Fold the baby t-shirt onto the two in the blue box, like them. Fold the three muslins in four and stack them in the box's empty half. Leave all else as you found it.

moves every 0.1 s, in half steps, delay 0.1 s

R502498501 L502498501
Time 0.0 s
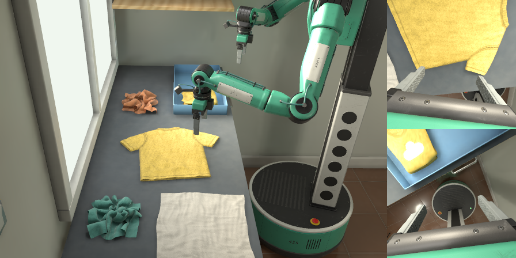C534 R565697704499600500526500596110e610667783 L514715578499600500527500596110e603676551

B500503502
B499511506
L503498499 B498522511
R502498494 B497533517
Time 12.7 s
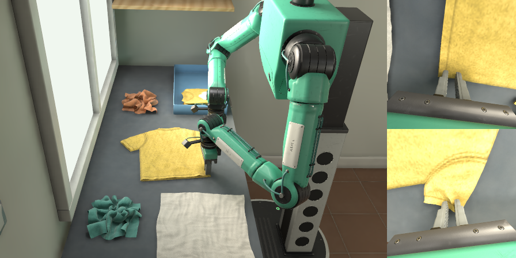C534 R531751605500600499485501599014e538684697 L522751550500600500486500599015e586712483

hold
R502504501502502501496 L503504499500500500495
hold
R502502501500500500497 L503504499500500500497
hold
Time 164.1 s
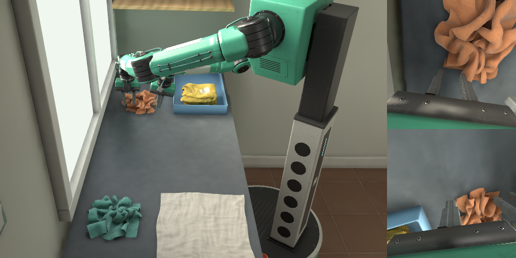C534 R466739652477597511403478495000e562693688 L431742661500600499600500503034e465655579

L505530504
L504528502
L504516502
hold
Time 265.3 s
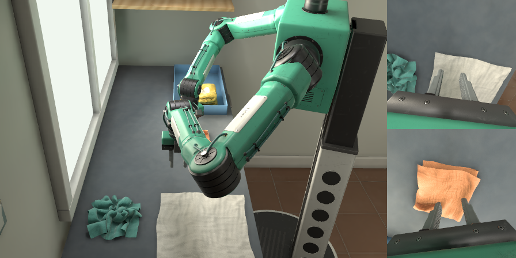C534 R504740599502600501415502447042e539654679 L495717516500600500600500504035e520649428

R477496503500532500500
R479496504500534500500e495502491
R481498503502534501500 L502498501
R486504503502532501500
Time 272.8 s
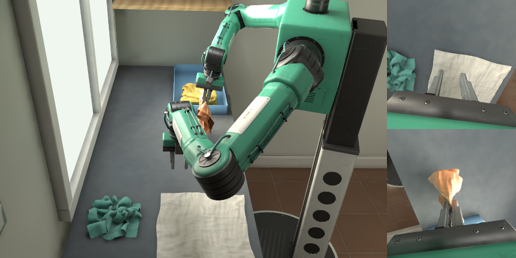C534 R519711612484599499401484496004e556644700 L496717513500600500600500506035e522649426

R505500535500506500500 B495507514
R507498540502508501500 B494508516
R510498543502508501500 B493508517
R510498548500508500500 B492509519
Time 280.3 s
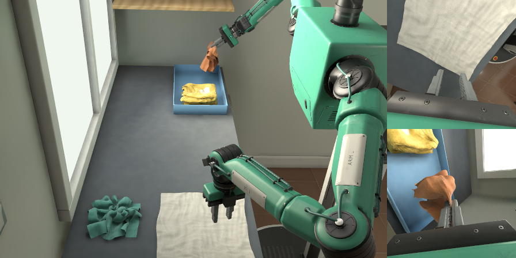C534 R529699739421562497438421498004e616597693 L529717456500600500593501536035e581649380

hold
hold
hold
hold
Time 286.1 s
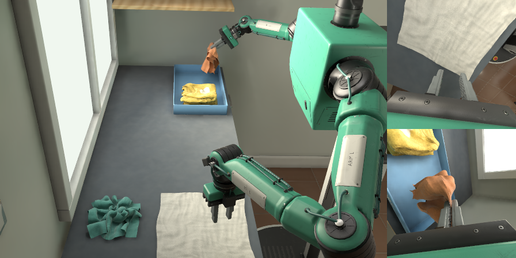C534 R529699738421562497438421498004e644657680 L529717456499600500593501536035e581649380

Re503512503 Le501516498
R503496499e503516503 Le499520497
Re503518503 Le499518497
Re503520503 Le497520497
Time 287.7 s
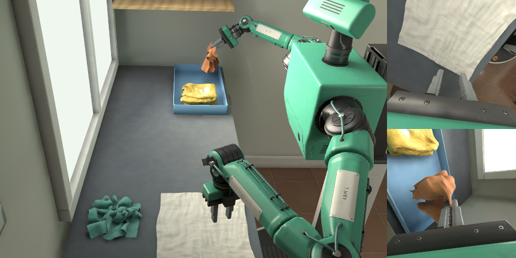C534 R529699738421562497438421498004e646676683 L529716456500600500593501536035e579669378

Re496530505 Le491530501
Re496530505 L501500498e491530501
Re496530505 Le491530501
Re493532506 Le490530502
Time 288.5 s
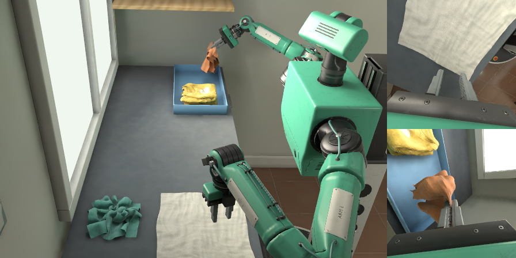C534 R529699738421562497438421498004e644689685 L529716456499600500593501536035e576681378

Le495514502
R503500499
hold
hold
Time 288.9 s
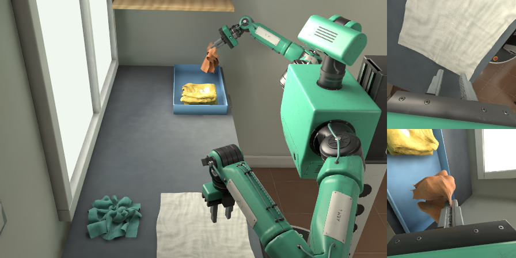C534 R529699738421562497438421498004e644691685 L529716456500600500593501536035e575683378

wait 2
L503500499
hold
R503508497
R502522496
R501534498502498496500
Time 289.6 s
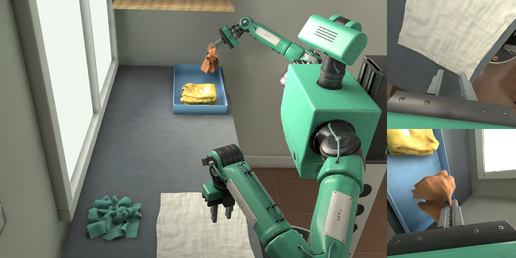C534 R529700738421562497438421498004e644691685 L529717456500600500593501536035e575683378

R500542500500498494500e496506500
R498548499501500492500
R498548499500500489500
R496548498502500486500
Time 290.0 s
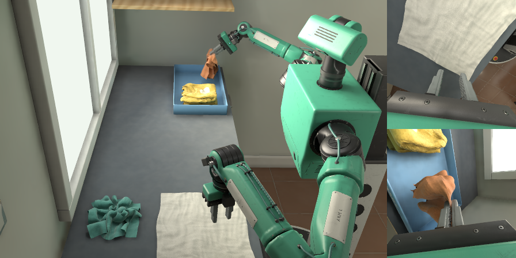C534 R529709738424565497435424497004e644692685 L529717456500600500593500536035e575683378

R494548500501500483500
R486542498500500478500e470480516
R477538497502500475500
R471532497503500473500
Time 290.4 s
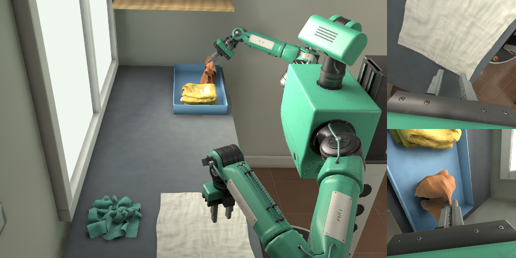C534 R526720738433574497426433497004e640688688 L529717456500600500593501536035e575683378

R468528498503500473500
R467526497501502472500
R468526498502502470500
R469528496502500470500
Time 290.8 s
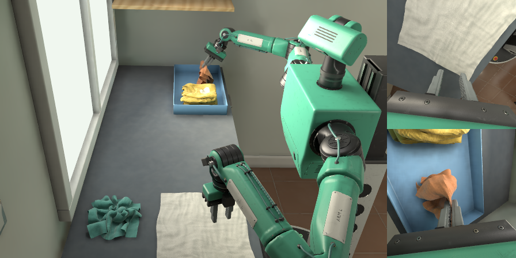C534 R519727738450586498414450496004e628680692 L529717456500600500593501536035e575683378

R471528497503500473500
R481518499502500484500
R494504498500500494500
hold
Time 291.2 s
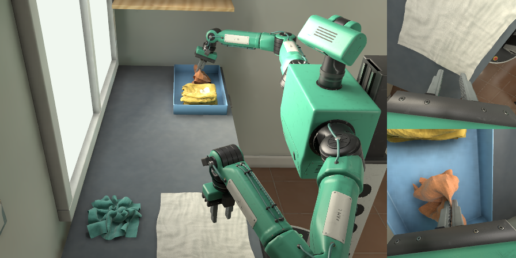C534 R513733738467594499406466496004e614673695 L529717456500600500593500536035e575683378

hold
hold
hold
hold
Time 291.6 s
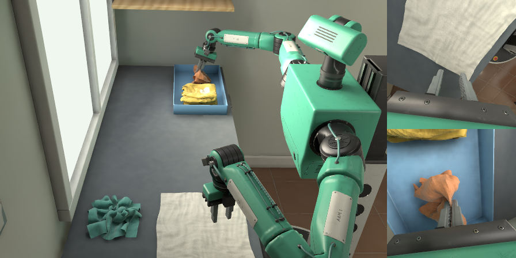C534 R513733738467594499406467496004e614673695 L529717456500600500593501536035e575683378

hold
R504486500501500509500
R511472500500500520500
R522460500499500528500e558532492
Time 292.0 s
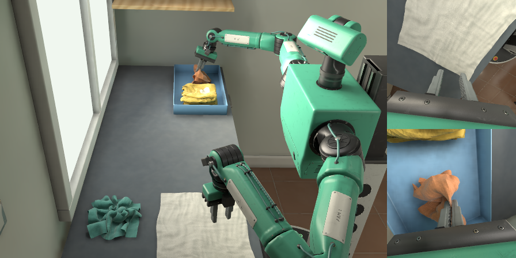C534 R513732738463593499407463496004e615674695 L529717456500600500593500536035e575683378

R527450498498500532500e566540486
R531444498499500534500
R535438499499500534500
R537436500499500534500
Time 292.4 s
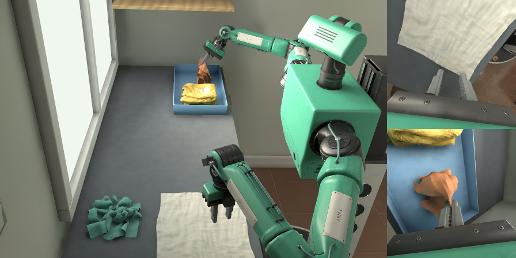C534 R519721738442582498418442496004e629681692 L529717456500600500593501536035e575683378

R537434500498500532500e551542476
R539436499499498528500
R544442499498498525500
R555456499499500517500
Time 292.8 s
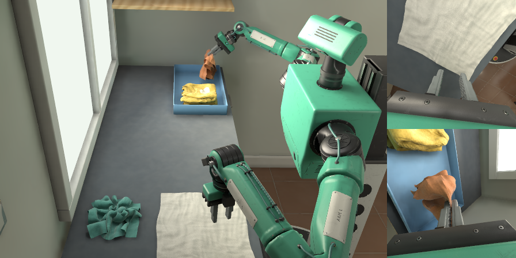C534 R527708738426567497433426497004e641689687 L529717456500600500593501536035e575683378

R565472501e538524477
R569484501501500498500
R571492501499500493500
R572496500500500485500
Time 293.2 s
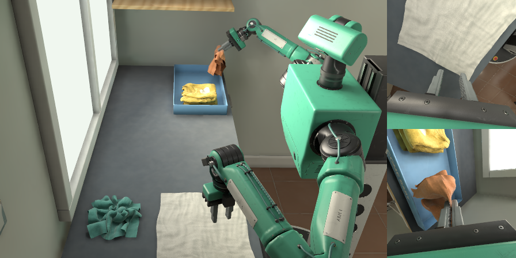C534 R541703739423564497436423497004e650694682 L529717456500600500593501536035e575683378

R569502501501500477500e525478493
R554514501502500470500e510472502
R539526501500500468500e501466509
R526534500501500466500e492462514
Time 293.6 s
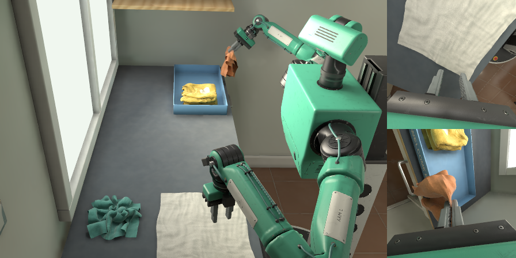C534 R554705739436577498423436497004e656690680 L529717456500600500593501536035e575683378

R518538499502500464500e488462514
R507546499502500464500e477462519
R496554498501500466500e467470521
R482556497502500470500
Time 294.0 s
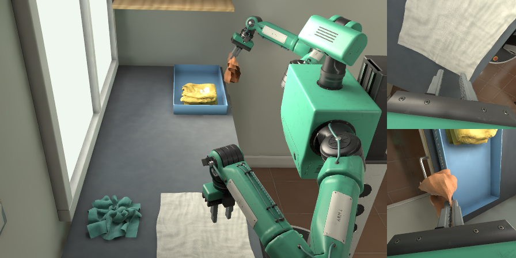C534 R556715740459591499409459496004e653682683 L529717456500600500593501536035e575683378

R471556497501500472500
R462552497500500474500
R458548498502500475500
R451542497502500479500
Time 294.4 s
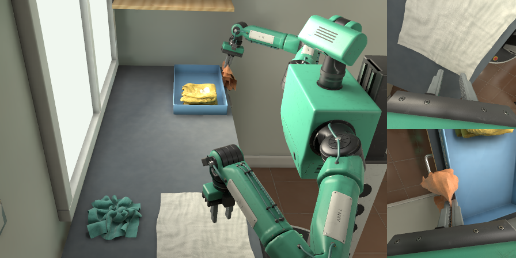C534 R549727739478598499402478496004e642676689 L529717456500600500593501536035e575683378

R448536496501500483500
R445532497502500486500e421492519
R442528498503500488500
R441526497501500492500
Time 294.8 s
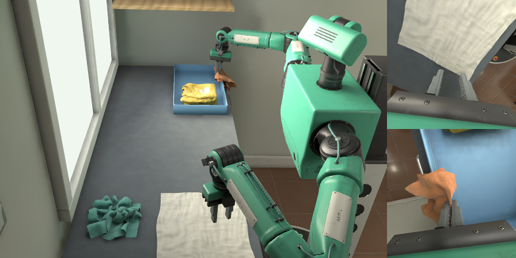C534 R537736739491600500400491496004e626672693 L529717456500600500593501536035e575683378

R441526495500500494500
R451522497500500496500
R467514497502500496500
R484504498
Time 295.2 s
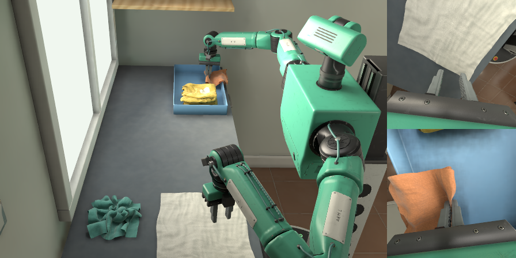C534 R526742738496600500400496496004e610670695 L529717456500600500593501536035e575683378

hold
hold
hold
hold
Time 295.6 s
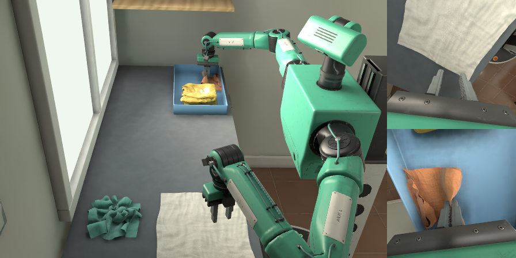C534 R524742738497600500400497496004e608670695 L529717456500600500593501536035e575683378

hold
hold
R503496499
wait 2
R490500498499500497500
R477502499500500496500
R464504498499500491500
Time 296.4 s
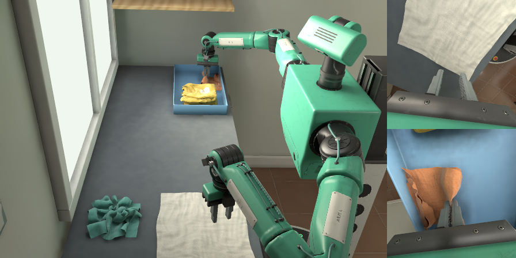C534 R523742738497600500400497496004e606670695 L529717456499600500593501536035e575683378

R458506496501500487500
R454508496502500486500
R456506497501500483500e404494486
R458506498501500481500e394494478
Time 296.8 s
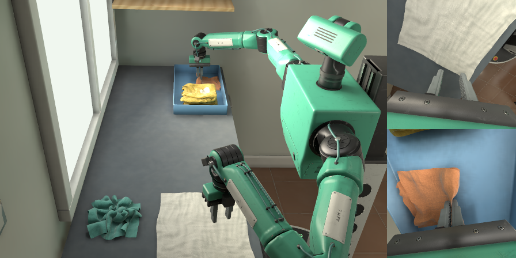C534 R514745738506600500400506496004e591669694 L529717456500600500593501536035e575683378

R458504498502500479500
R467506497501500481500
R476502496502500486500
R490498498
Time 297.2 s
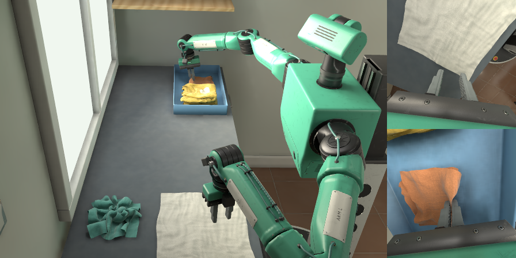C534 R505747738521598500402521496004e570670688 L529717456500600500593500536035e575682378

hold
hold
hold
hold
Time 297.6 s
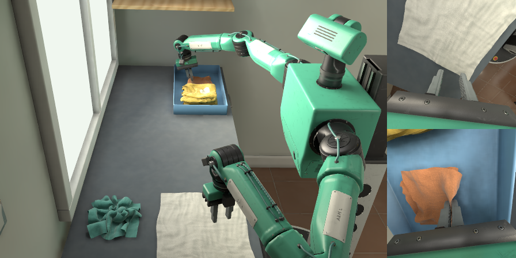C534 R504747738524597501403524496004e566670686 L529717456500600500593501536035e575682378

hold
R494494498500500500512
R490492498500500500532
R484490496501500503500
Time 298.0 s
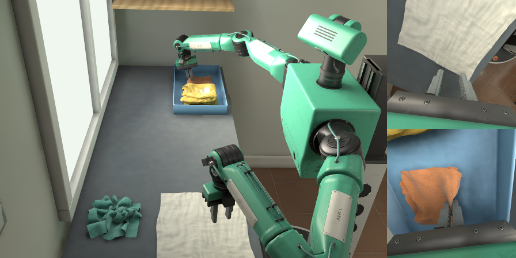C534 R503747738524597501403524496015e565671686 L529717456500600500593501536035e575682378

R482488497501500507517
R479484498500500511500
R479478498499500513503
R484470496499500517500
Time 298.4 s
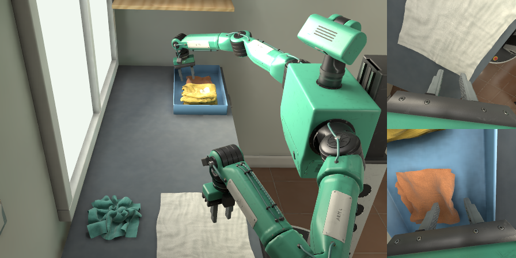C534 R499745737520598501402520496052e563670685 L529717456500600500593501536035e575682378

R492460492499500523495
R505452487499500528500
R514450478500500530485
R519460471498500530500
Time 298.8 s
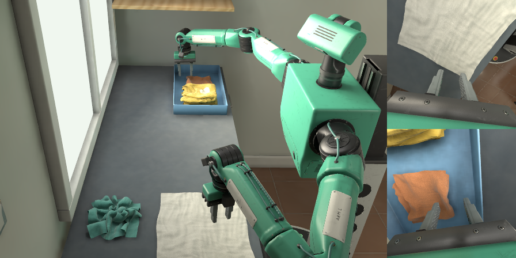C534 R497737736504600500400504496050e575667690 L529717456500600500593500536035e575682378

R518470466497500527500
R512484477498500516500
R506494492500500506500
R501498498
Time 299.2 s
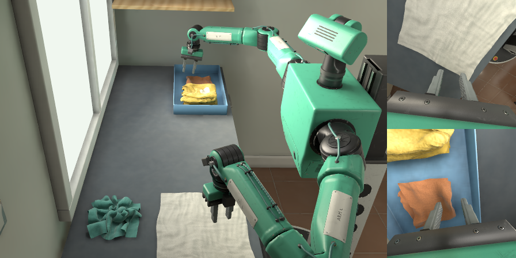C534 R500731730485599500401485496040e594667694 L529717456499600500593501536035e575682378

hold
R506500502500500500483
R516522520500500496500
R526546537500500489473
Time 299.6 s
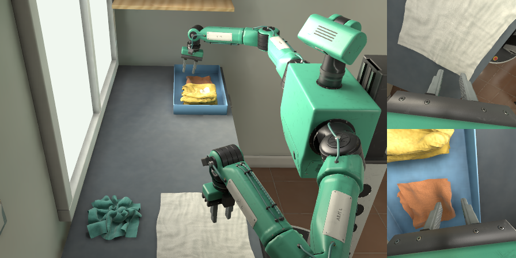C534 R500731731485599500401485496040e594667694 L529717456500600500593500536035e575682378

R526556537500500489500
R520554524500500494500
R506542511
R490526504
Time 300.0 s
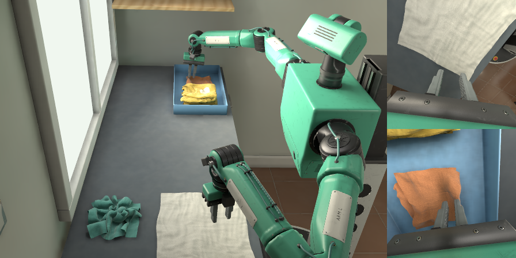C534 R505743738491600499400491496013e590668694 L529717456500600500593500536035e575682378

R476512501
R470504498
R467498497
R469498496
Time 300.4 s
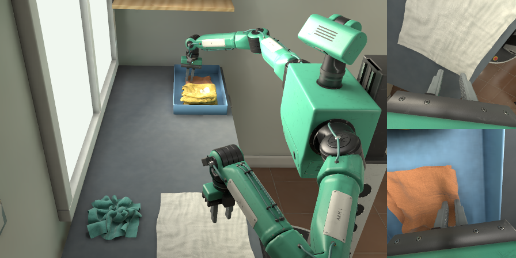C534 R500747738491600499400491496013e583669692 L529717456500600500593501536035e575682378

R484496498
R494496498
hold
hold
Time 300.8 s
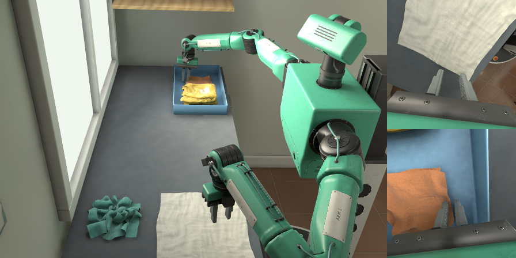C534 R496747738491600499400491496013e578670691 L529717456500600500593500536035e575682378

R493480495501500503500
R488462493500500504500
R496446483501500509500
R509436469499500513510
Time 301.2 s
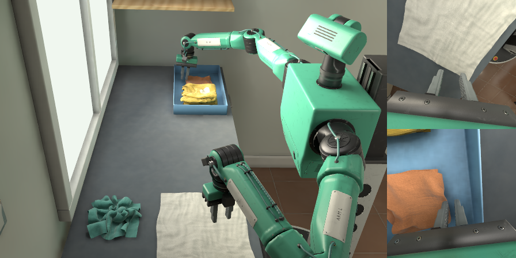C534 R494744738490599500401490496013e578669691 L529717456500600500593501536035e575682378

R524436452499500519500
R533442436498500521518
R538450425499500519500e604516511
R538456418498500514500e592524504 Le497508503
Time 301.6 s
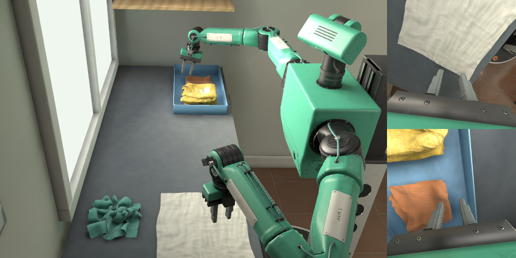C534 R498731728477597499403477496034e598668695 L529717456500600500593501536035e575682378

R539460412e569522501
R537460407499498497500e546514498
R538468403498498488500
R536472398498500484500
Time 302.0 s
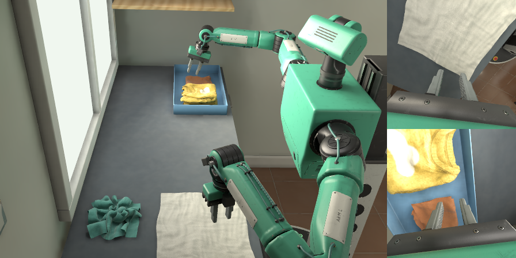C534 R506722710472596500404472496034e614672695 L529717456500600500593501536035e575684378

R534482397500500480500
R530484398500500480500
R523486408500500480500
R521490424500498485500
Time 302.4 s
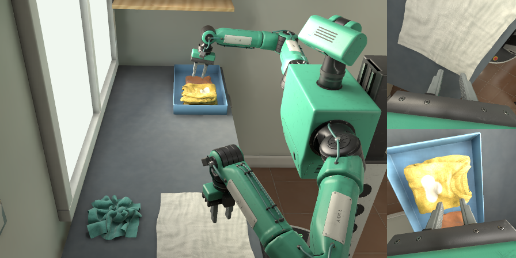C534 R513717689483599500401483496034e615672695 L529717456500600500593501536035e575684379

R512494455499498491500
hold
hold
hold
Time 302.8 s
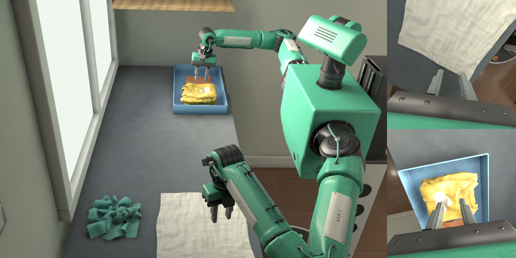C534 R516716679491600500401491496034e613671695 L529717456500600500593501536035e575684379

hold
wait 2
R501500498
Re496496500 L503500499e503490499
Le502486501
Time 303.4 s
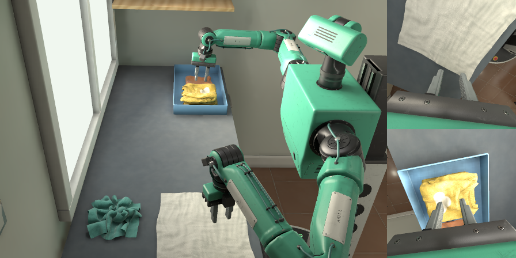C534 R516716679491600500401491495034e612670695 L529717456500600500593501536035e575684378

Re498482499 Le504486500
R505500498e502480501
Re498474499 L501500498e504482500
Re497470501 Le504478500
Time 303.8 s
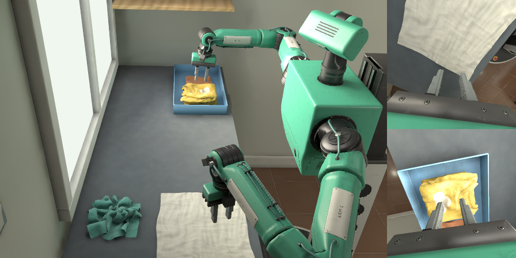C534 R516716679491600500401491495034e613667695 L529717456500600500593500536035e576680378

Re496464500 L503500499e504476500
Re496466500 Le506478500
Re496462500 Le506474500
Re496458500 Le506472500
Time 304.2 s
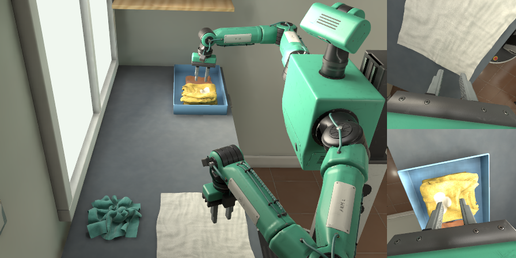C534 R516716678491600500400491495034e613661695 L529717456500600500593500536035e577676378

R503500499e494458500 Le506472500
Re491454501 Le506470500
Re491452501 Le504470502
Re491458501 Le504472502
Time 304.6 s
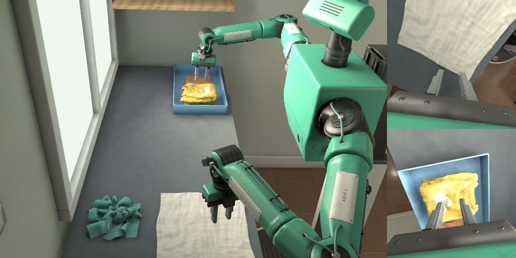C534 R516716679491600500401491495034e612651695 L529717456500600500593500536035e579669378

Re489458500 Le504474502
Re489458500 Le504474502
Re487460501 L503498499e503474503
Re485456500 Le503472503
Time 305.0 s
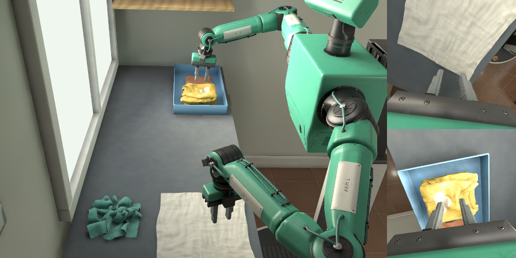C534 R516717678491600500401491495034e611642695 L529717456500600500593500536035e580663378

Re485454500 Le503470503
R504498500e483454499 Le501470503
Re483456499 L503500499e501472503
Re480460500 Le500474504
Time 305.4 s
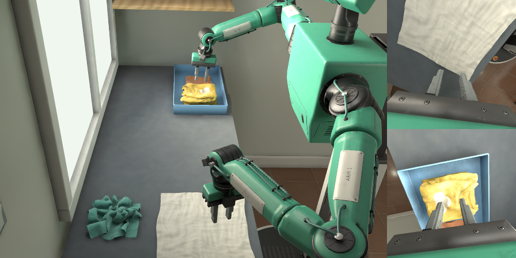C534 R516716679491600499401491495034e608632695 L529717456500600500593500536035e581656379

Re483464499 L503498499e500478504
R503496499e485470500 Le501482503
Re487476499 Le501484503
L503496499
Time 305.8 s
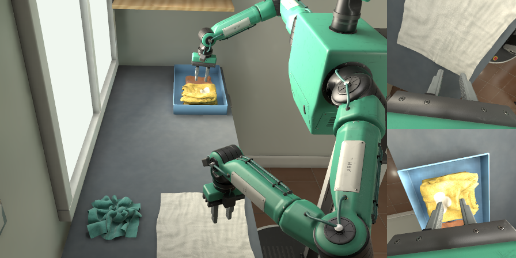C534 R516717679491600499401491495034e605624695 L529717456500600500593500536035e581652380

Re487484499 Le499490502
R503496499
hold
hold
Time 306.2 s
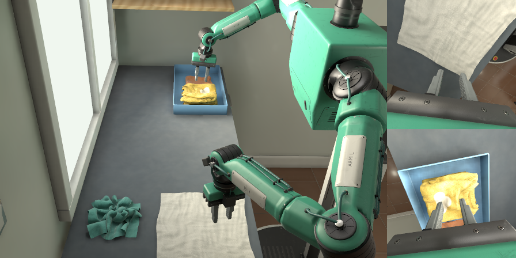C534 R516716678491600499401491495034e604621695 L529717456500600500593501536035e581649380

hold
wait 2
R501498498
R497498492503494499500
R489498485503486497500
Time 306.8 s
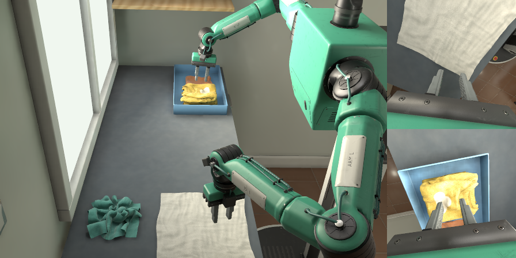C534 R516716678491600499401491495034e604621695 L529717456500600500593501536035e581649380

R481498477503480497500
R474500468505472498500
R470502457506464496500
R464504446507458494500
